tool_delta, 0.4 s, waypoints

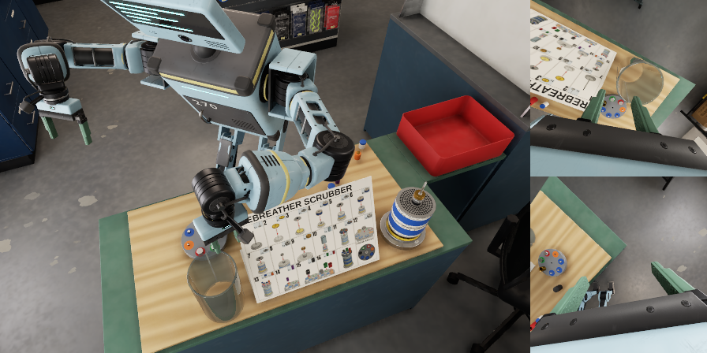R -619 710 743, -7 97 -25, -97 0 26, 110. L -127 750 400, 0 100 -1, -85 0 -52, 46. Base. Camera 1084, -4 78 62, 100 5 0

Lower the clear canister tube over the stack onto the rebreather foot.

R500500500 L498498566501499499488 B500500500
